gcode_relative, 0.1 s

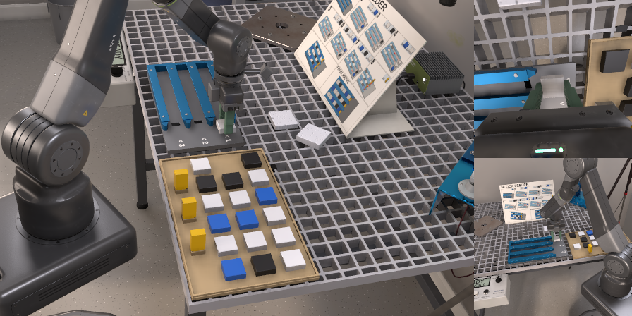R 523 22 903, 0 0 -100, -44 -90 0, 39. Camera -273 -863 1771, 53 56 -63, 76 -65 6

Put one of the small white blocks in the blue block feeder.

G91 G1 X0.4 Y0.6 Z0.0 A0.0 B0.0 C0.0 S29.2
